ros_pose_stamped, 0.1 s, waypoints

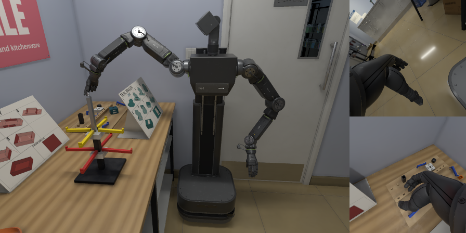R 220 -739 1034, 56 -19 -81, -76 -50 -41, 35, tips 13 15 104, 20 63 105, 5 63 105, -8 34 56, -18 33 50. L 170 268 491, 0 0 -100, -100 0 0, 81, tips 13 10 103, 18 -89 104, 3 -90 105, -11 -90 102, -24 -88 86. Base. Camera 1354 -103 1386, -91 -9 -39, -9 100 -2
right_pose: {position: {x: 0.2202, y: -0.7391, z: 1.0341}, orientation: {x: -0.812, y: 0.495, z: -0.303, w: 0.065}}
right_gripper: {position: 0.0353}
right_thumb: {thumb_x: 0.0128, thumb_y: 0.0154, thumb_z: 0.1043}
right_index: {index_x: 0.0203, index_y: 0.0634, index_z: 0.1049}
right_middle: {middle_x: 0.0048, middle_y: 0.0631, middle_z: 0.1048}
right_ring: {ring_x: -0.0084, ring_y: 0.0336, ring_z: 0.0559}
right_little: {little_x: -0.0182, little_y: 0.0327, little_z: 0.0498}
left_pose: {position: {x: 0.1705, y: 0.2683, z: 0.4914}, orientation: {x: 0.707, y: -0.707, z: 0.000, w: 0.001}}
left_gripper: {position: 0.0806}
left_thumb: {thumb_x: 0.0126, thumb_y: 0.0104, thumb_z: 0.1033}
left_index: {index_x: 0.0177, index_y: -0.0890, index_z: 0.1043}
left_middle: {middle_x: 0.0034, middle_y: -0.0895, middle_z: 0.1053}
left_ring: {ring_x: -0.0106, ring_y: -0.0901, ring_z: 0.1021}
left_little: {little_x: -0.0237, little_y: -0.0879, little_z: 0.0857}
base: {forward: 0.0000, left: 0.0000, turn_left: 0.000}

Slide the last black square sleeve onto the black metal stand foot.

right_pose: {position: {x: 0.2038, y: -0.7522, z: 1.0146}, orientation: {x: -0.845, y: 0.430, z: -0.313, w: 0.053}}
right_gripper: {position: 0.0354}
right_thumb: {thumb_x: 0.0129, thumb_y: 0.0152, thumb_z: 0.1044}
right_middle: {middle_x: 0.0048, middle_y: 0.0632, middle_z: 0.1048}
right_ring: {ring_x: -0.0083, ring_y: 0.0337, ring_z: 0.0557}
right_little: {little_x: -0.0178, little_y: 0.0327, little_z: 0.0506}
left_pose: {position: {x: 0.1706, y: 0.2685, z: 0.4911}, orientation: {x: 0.707, y: -0.707, z: 0.000, w: 0.001}}
left_thumb: {thumb_x: 0.0126, thumb_y: 0.0103, thumb_z: 0.1033}
base: {forward: -0.0007, left: 0.0000, turn_left: 0.000}
